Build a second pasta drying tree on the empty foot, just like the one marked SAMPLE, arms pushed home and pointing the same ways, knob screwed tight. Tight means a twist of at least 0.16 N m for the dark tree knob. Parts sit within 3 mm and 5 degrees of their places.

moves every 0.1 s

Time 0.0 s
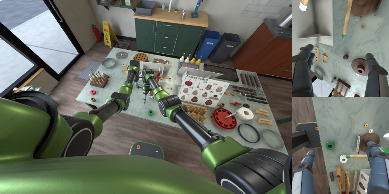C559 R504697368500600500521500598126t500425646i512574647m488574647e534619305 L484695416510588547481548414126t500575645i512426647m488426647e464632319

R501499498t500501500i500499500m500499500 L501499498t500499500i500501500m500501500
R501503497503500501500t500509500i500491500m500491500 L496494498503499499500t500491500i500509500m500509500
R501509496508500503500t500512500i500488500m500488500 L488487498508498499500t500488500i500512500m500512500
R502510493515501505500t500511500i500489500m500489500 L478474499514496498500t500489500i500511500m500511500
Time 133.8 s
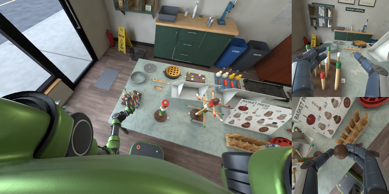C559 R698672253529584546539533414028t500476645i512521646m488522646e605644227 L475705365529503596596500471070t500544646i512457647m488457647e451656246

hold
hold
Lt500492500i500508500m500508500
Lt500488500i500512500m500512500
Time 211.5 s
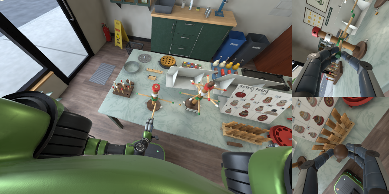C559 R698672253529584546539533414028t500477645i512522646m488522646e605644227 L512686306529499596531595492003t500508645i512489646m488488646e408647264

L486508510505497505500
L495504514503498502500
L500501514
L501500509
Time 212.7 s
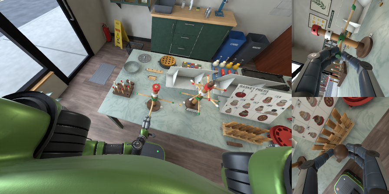C559 R698672253529584546539533414028t500477645i512522646m488522646e605644227 L508688312531493595527596498003t500508645i512489646m488488646e405646259

L499500507
L500499506
hold
hold
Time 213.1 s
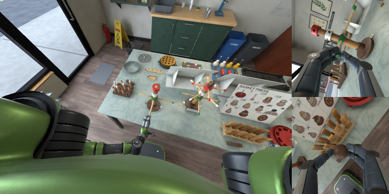C559 R698672253529584546539533414028t500477645i512522646m488522646e605644227 L509688314532492594527596499003t500508645i512489646m488488646e405646256

hold
hold
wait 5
L500499500
hold
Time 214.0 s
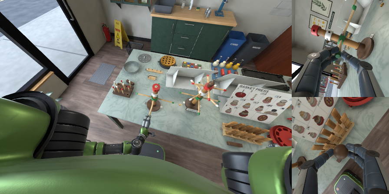C559 R698672253529584546539533414028t500477645i512522646m488522646e605644227 L509688314532492594527596499003t500508645i512489646m488488646e405646256

hold
L499500501
L499500502
L499500503
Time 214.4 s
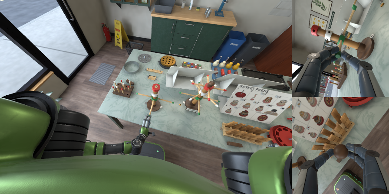C559 R698672253529584546539533414028t500477645i512522646m488522646e605644227 L509688314532492594527596499003t500508645i512489646m488488646e405646256

L500500504
L500500505
L500500506501501500500
L500500506
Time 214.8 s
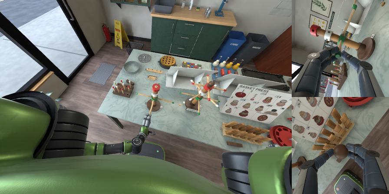C559 R698672253529584546539533414028t500477645i512522646m488522646e605644227 L509688316532492594527596499003t500508645i512489646m488488646e406646254

L501500506
L501500506
L501500506
L500501505501500499500
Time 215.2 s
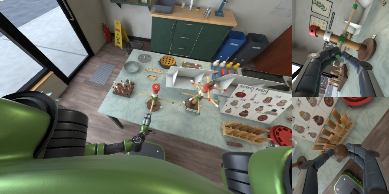C559 R698672253529584546539533414028t500477645i512522646m488522646e605644227 L510688318533492594527596499003t500508645i512489646m488488646e407646251

L500504503503500499500
L499505501
L499504500502500499500
L499502500
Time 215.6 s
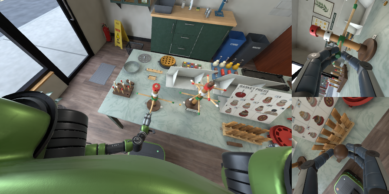C559 R698672253529584546539533414028t500477645i512522646m488522646e605644227 L510689319533489594528596502003t500508645i512489646m488488646e408647251

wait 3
Lt500495498i500504498
Lt500498499i500502499m500502499
Lt500501500i500499500m500499500
Lt500502500i500498500m500498500
Lt500503500i500497500m500497500
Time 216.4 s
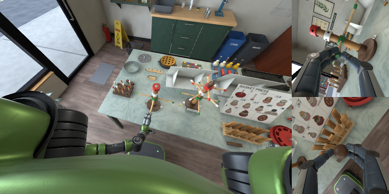C559 R698672253529584546539533414028t500477645i512522646m488522646e605644227 L510689319533489594528596502006t500510645i512487646m488486646e408647251

Lt500504500i500496500m500496500
Lt500513500i500488500m500488500
Lt500514500i500488500m500488500
Li500492500m500492500
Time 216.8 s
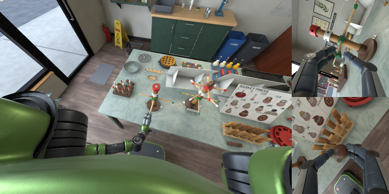C559 R698672253529584546539533414028t500477645i512522646m488522646e605644227 L510690319533489594528596502026t500521645i512478646m488477646e408647251

Lm500498500
hold
L499500500
L499501499
L497500494
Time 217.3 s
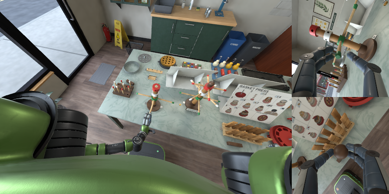C559 R698672253529584546539533414028t500477645i512522646m488522646e605644227 L510690319533489594528596502034t500526645i512475646m488475646e408647251

L496499488
L494499483
L493499481
L491499483499497499500
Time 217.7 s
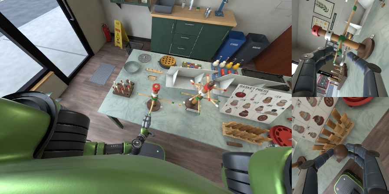C559 R698672253529584546539533414028t500477645i512522646m488522646e605644227 L508689313533489594528596502034t500526645i512475646m488475646e406646256

L488497487497495497500
L484496497493489495500
L480495509489484492500
L476493522485478490500
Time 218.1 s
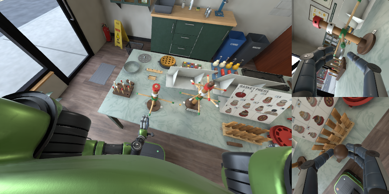C559 R698672253529584546539533414028t500477645i512522646m488522646e605644227 L503688313520496598534594497034t500526645i512475646m488475646e405645260

L472492532481473487500
L467491541479469484500
L463490548478465481500
L459490553478463479500
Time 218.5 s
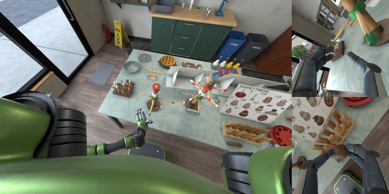C559 R698672253529584546539533414028t500477645i512522646m488522646e605644227 L492686327485520597553584491034t500526645i512475646m488475646e409647246

L457490557478463477500
L454490560478464476500
L452490562478465474500
L449490564478466473500
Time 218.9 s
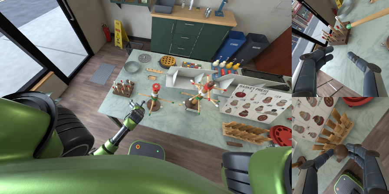C559 R698672253529584546539533414028t500477645i512522646m488522646e605644227 L476684347458552575577564498034t500526645i512475646m488475646e430652237

L448491565478467471500
L445491565478468470500
L442491564479470470500
L439491564479471469500
